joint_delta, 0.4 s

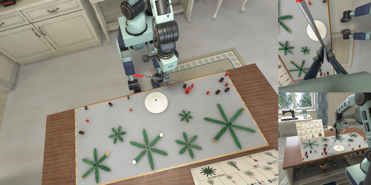R joints -31 19 -30 105 12 59 80, 478 53 210, -1 1 -100, -99 -11 0, 9. Torso joints 336. Camera 842 -82 849, -44 -1 -90, 23 97 -13

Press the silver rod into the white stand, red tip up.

R405520460437327550635491
